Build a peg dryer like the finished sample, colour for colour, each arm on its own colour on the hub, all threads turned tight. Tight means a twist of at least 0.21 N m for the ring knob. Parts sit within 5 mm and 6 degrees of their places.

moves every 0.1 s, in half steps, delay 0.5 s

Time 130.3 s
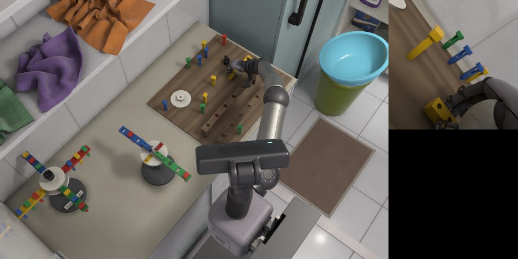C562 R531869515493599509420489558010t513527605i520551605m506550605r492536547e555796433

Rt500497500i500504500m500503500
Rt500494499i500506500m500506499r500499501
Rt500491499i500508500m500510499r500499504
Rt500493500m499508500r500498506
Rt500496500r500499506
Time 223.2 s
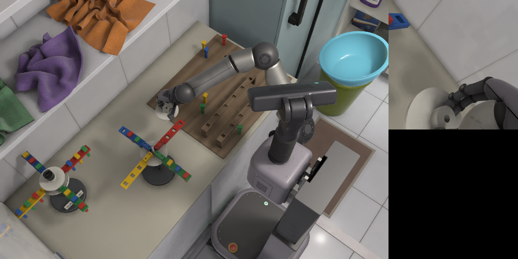C562 R459824439500600500417500555024t512520604i520557605m505556605r492535547e547753446

R474490386499462499500
R484522428
R493536463499488501500
R498530487
hold
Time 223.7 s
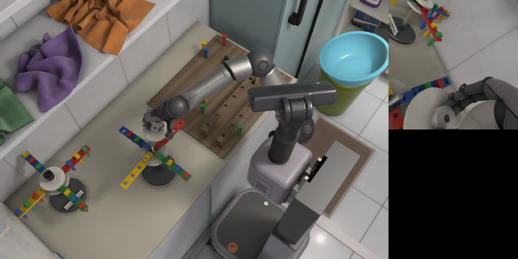C562 R451810409500600501403500525024t512520604i520557605m505556605r491536547e540751437

hold
hold
hold
hold
hold
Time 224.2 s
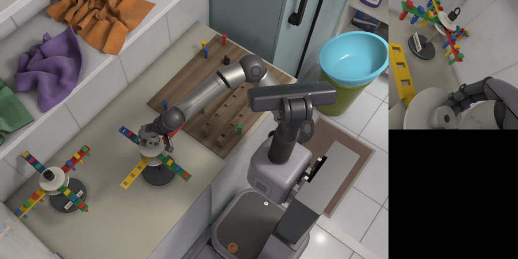C562 R449814400500600500401500515024t512520604i520557605m505556605r491536547e536754435

hold
R500500500
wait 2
R500500500503498500500
R501500501
R501502501i498492498m500490496
R501504501503500500500
R501508499
R501512499t501511497i499495499m500493497
hold
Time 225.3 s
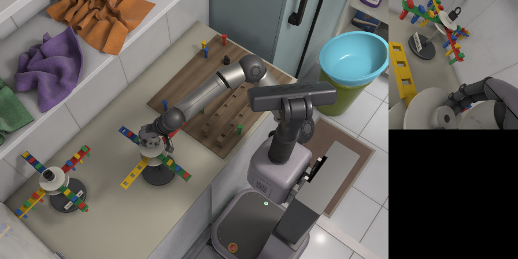C562 R449815400500600500401500514024t512520604i520557605m505556605r491536547e536754435

hold
hold
hold
hold
R500512497
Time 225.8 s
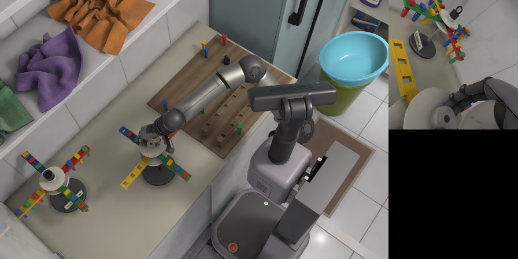C562 R449816401500600502401500514024t512519604i520557605m505556605r491536547e536754435

R500524497e495500493
R501534499
R501534499
R501528499
R500522500t500509498i500497499m500495498
Rt500503500i500499500m500498500
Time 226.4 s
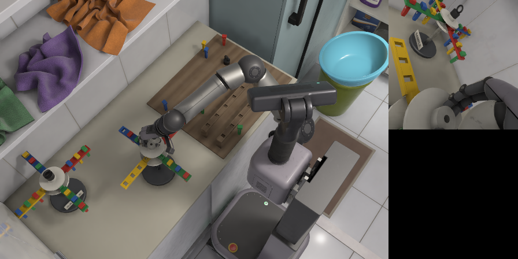C562 R449817401500600502401500514024t513519604i520556605m505556605r491536547e535754435

R500508500t500499500i500501500m500501500
R501502499t500498500i500502500m500502500
R501498499t500497500i500504500m500503500
R500492497t500496500i500505500m500504500
R500484497t500494500i500508500m500508500r500499504
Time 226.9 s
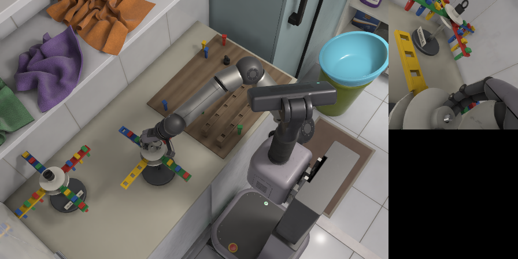C562 R449823401500600502401500514025t512519604i520557605m505556605r491536547e534755434

R500470500t500496500i500506500m500507500
R500460500r500500505
R500466500m500502500r501499505
R501478499
Rr500499503
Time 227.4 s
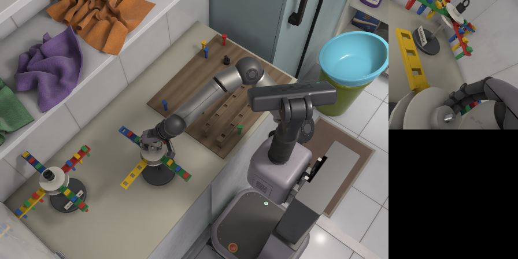C562 R449823401500600502401500514034t512515604i520561605m505560605r491536547e534755434

hold
hold
Rr500500501
R502500504
R517506529500510500500
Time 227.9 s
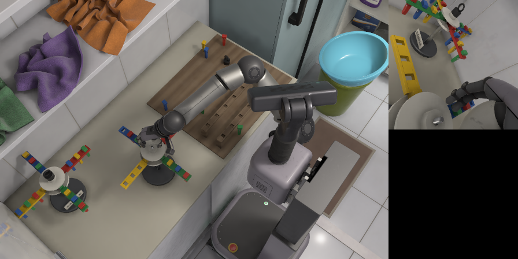C562 R449818401500600502401500514042t512511604i520566605m505566605r492534554e535754434

R535514562500520500500
R559524604499536501500e558474532
R576532636499546501500e571470538
R588538655500552500500e580474541
R593540662499556499500e580482543
R595542666499556499500
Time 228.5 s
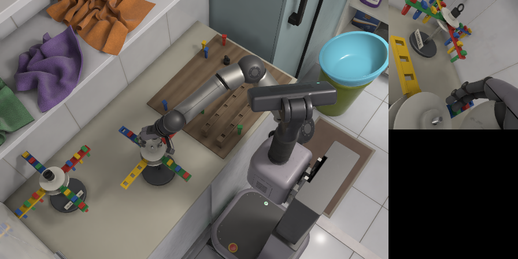C562 R450818402500600502401500516042t512511604i520566605m505566605r491534556e537753436

R595542666500558500500
R595542666500558500500
R595542666500558500500
R595540666500556500500
R595542666500556500500
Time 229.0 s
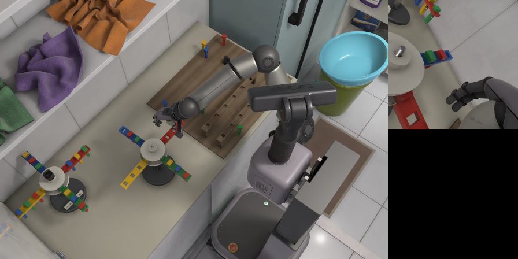C562 R465825429500600501411499545042t512511604i520566605m505566605r491534556e552749444

R595542666501556499500
R595542666501558499500
R595540666501558499500
R595540666500558500500
R595540666500556500500
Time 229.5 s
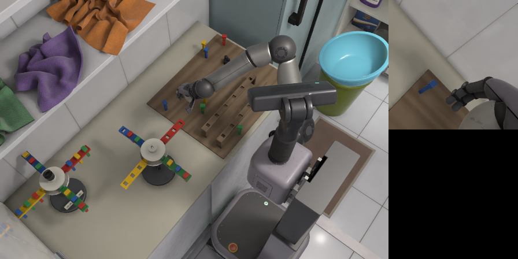C562 R483833462500600500434500575042t512511604i520566605m505566605r491534556e565751453

R595542666500556500500
R595542666501556499500
R593544665501556499500
R590548653501554499500
R578556634501550499500
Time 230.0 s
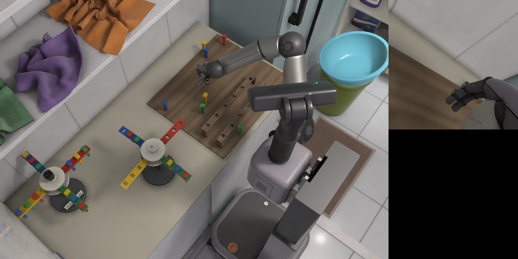C562 R501841494500600500467500594042t512511604i520566605m505566605r491534556e573757461

R556564595503536500500
R532566554503524500500
R512550522
R503528506
R500510500
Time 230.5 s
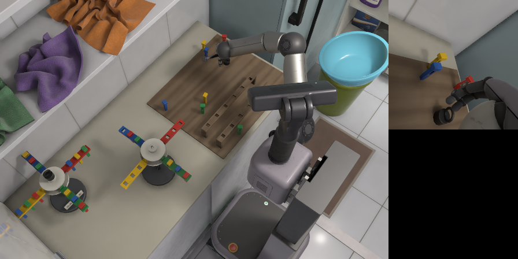C562 R519850526500600499503501600042t512511604i520566605m505566605r491534556e573768468

hold
hold
hold
R500498497
hold
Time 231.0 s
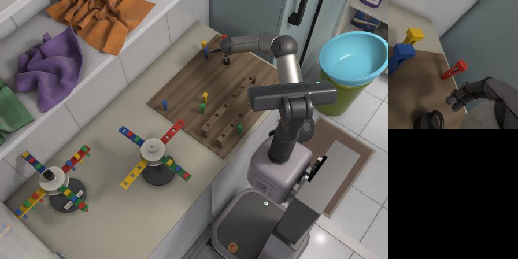C562 R524860535500600500517500599042t512511604i520566605m505566605r491534556e569774471

hold
R498496496
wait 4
R501524499
R501548499
R503556497
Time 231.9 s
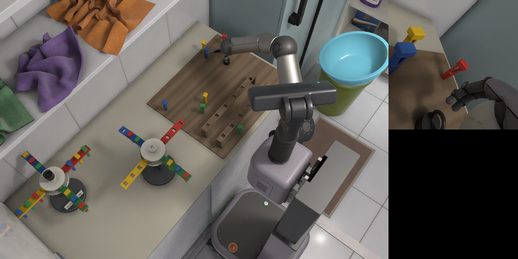C562 R524860535500600500517500599042t512511604i520566605m505566605r491534556e569774471

R500546497t500505500i500496500m500496500
R500528497i500495500m500495500
R500516497t500505500i500495500m500495500
Rt500505500i500495500m500495500
Rt500504500i500495500m500495500
Rt500504500i500495500m500495500
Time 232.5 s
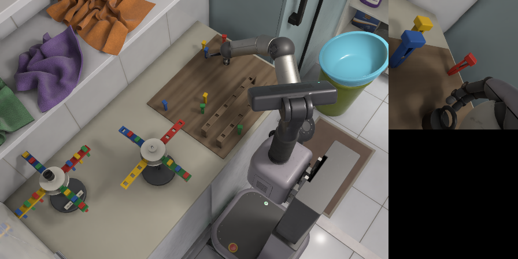C562 R524867535500600500517500599041t512512605i520566605m505566605r491534556e567778473

Rt500504500i500495500m500495500
Rt500501500i500499500m500499500
Rt501509498i499497499m500497498r500500499
R500494497t502517496i499494498m500494497r500500497
R497470492500496500500t502521494i499491497m500491496
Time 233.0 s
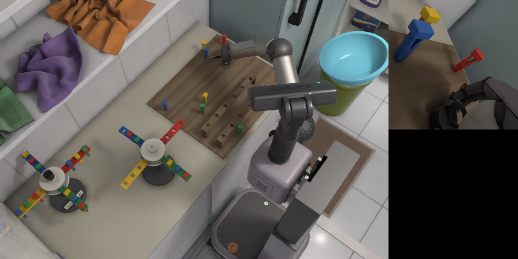C562 R524869535500600500517500599027t512518605i520558605m505558605r491534556e566779473

R491440478500490500500
R475414444500480500500i499490497m500489496r500500498
R461400410500468500500r500500498
R450398380500460500500t501519494r500500498
R443400364500456500500
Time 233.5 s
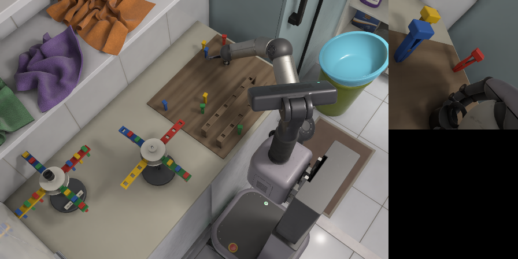C562 R524869535500600500516500599024t513521604i520557605m505557605r491534553e567778473

R440402358500456500500m499490497r500500498
R437404355500456500500
R437404355500456500500
R439404354500454500500t502519494r500501498
R439404354499454499500
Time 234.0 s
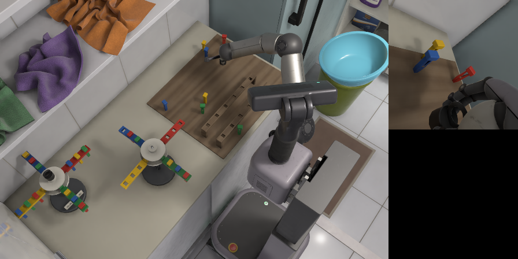C562 R517851519500600500497500600023t513521604i521556605m506557605r491534551e574765467

R439404354499454499500
R439408360499456499500
R442414368500458500500r500501499
R450424383500464500500e503486481
R459438405500470500500e504502501
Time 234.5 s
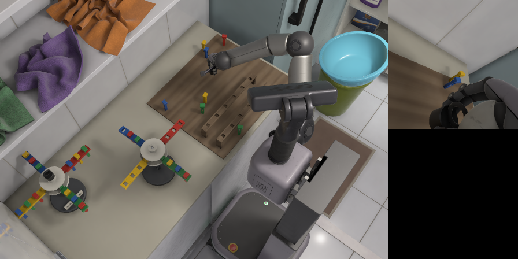C562 R505833492499600500468499595023t512521604i521556605m505557605r491535548e578753457

R473458437e503510511
R486476465e502508513
Re502504507
hold
hold
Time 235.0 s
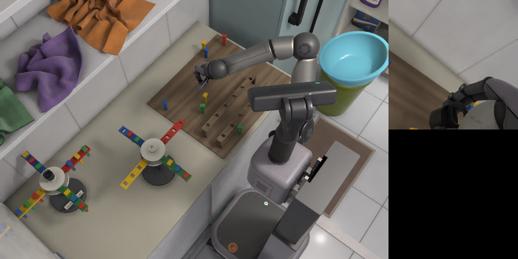C562 R495817468500600501444499583023t512521604i521556605m505557605r491536547e579748451

hold
R499500499
hold
R497500500
R497502500
hold
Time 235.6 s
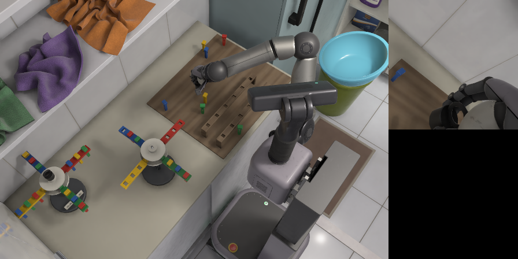C562 R493815464500600500441500580023t512521604i521556605m505557605r491536547e580749452

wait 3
B500504500
B500514500
B500528500
B501541500
B501552500
B501560500
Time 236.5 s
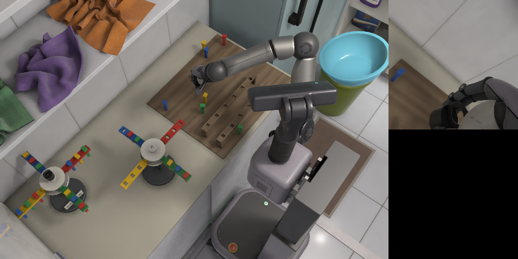C562 R493815464500600500441500580023t512521604i521556605m505557605r491536547e579749452

B501564500
B501563500
B501557500
Rt503519495m499489496 B500549500
B500537500
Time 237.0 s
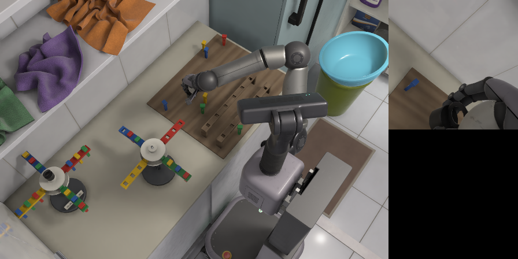C562 R480815449500600500441500580023t512521604i521556605m505557605r491536547e565749435

B500524500
hold
hold
hold
hold
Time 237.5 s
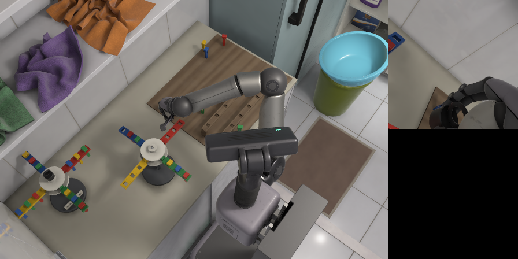C562 R461815426500600500441500580023t513521604i520556605m505557605r491536547e547749414

hold
hold
hold
Rt500520494
hold
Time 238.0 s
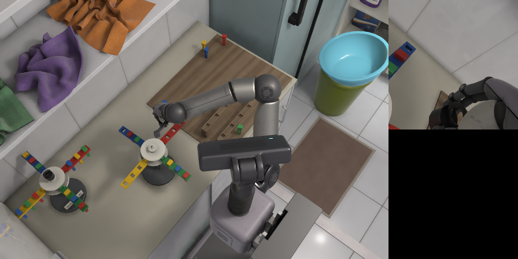C562 R459815424500600500441500581023t514521605i520556605m504556605r491536547e546749412

hold
R494482486500496500500e503506506
R487468469500490500500e502512513
R473466435500478500500e490516520
R462478405500468500500e471510511
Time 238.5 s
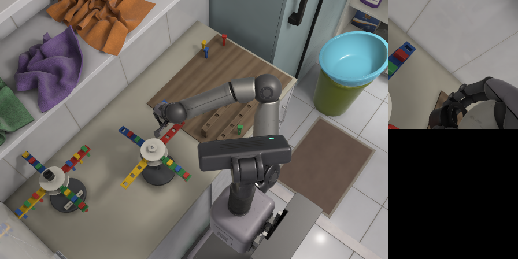C562 R459815424500600500441500580023t513521604i520556605m504556605r491536547e546749412

R454492390500464500500e457500499
R456504391500466500500
R465516414500472500500
R476524440500480500500
R487522467
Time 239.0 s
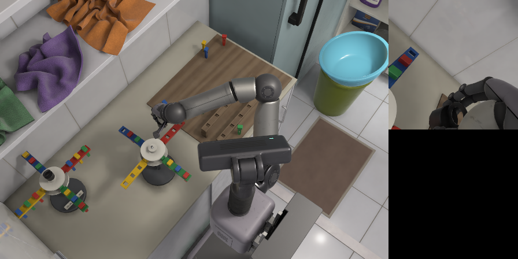C562 R457811418500600500436500577023t513521604i520556605m504557605r491536547e544750414

hold
hold
hold
hold
hold
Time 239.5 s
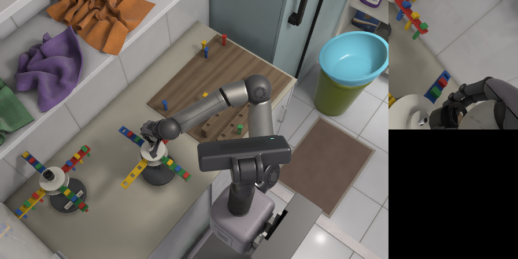C562 R450813401500600500422500563023t513521604i520556605m504557605r491536547e537749412

hold
hold
R501498499
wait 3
R499504499500500497500
R499508499501500496500
R499512499
R499514499
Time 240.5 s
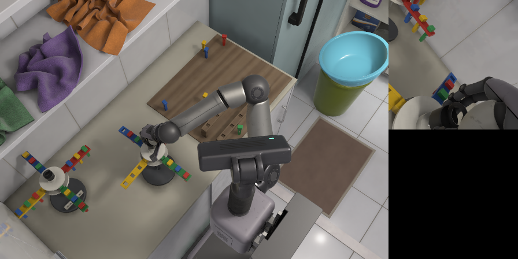C562 R450814400500600500421500562023t513521604i520556605m504557605r491536547e537749412

R499510499501500499500
hold
hold
hold
R499502499t500520494i498490498m501490496
R499506499
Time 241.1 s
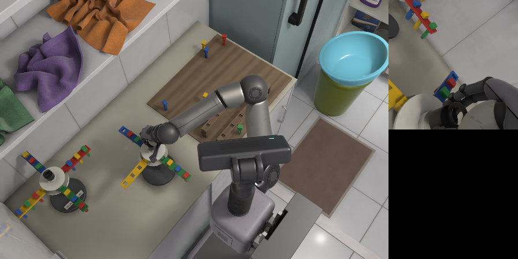C562 R450816400502600500421501562023t513521604i520556605m504557605r491536547e535750412

R499510499
R500512497500504500500
R500508497500520500500
R500506500500540500500
R500502500500566500500
R500502500500586500500
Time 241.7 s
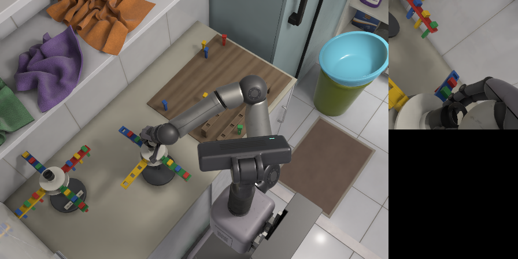C562 R450817400502600501421501562023t512521604i520556605m506557605r491536547e535750412

R501502501500612503500
R501502501501632501500
R503502500501648501500
R501502499501654501500t503520494
R501502499503656500500e400526438
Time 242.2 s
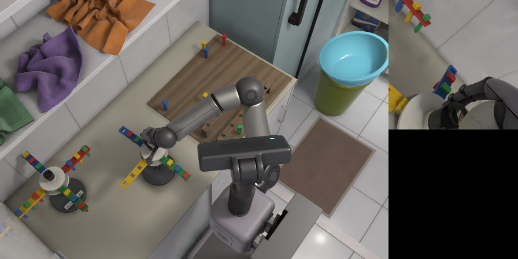C562 R449818400502600500436501577023t511521604i520556606m506557605r491536547e529747407

R503502497503656500500
R501502496501658499500
R501502496500658500500
R500502497500658500500
R500502497500656500500t504521494
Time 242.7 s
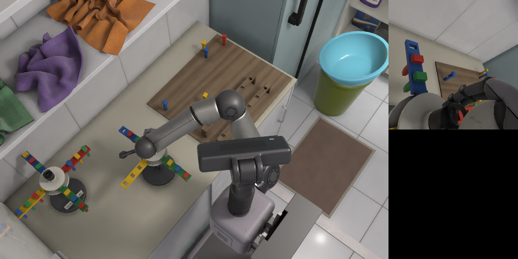C562 R449818401500600499519501598023t511520604i520555605m506557605r491536547e511746393

R498502496499656499500e480556560
R498502496499656499500e504558590
R499502499499656499500e530558615
R499502499499658499500e553554622
R499502499499658499500e577550623
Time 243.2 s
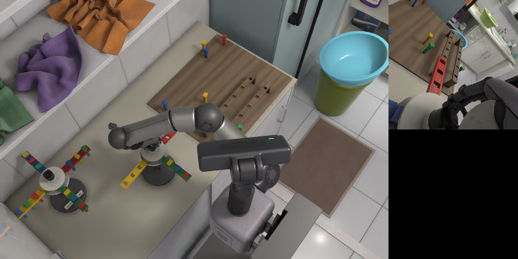C562 R450818401499600500594501533023t511520604i520555605m506557605r491536547e498755391

R499502499499660499500e598548621
R499502499497660500500e614550613
R499502499497660500500e626552602
R497502500499660501500e631550585
R497502500499660501500
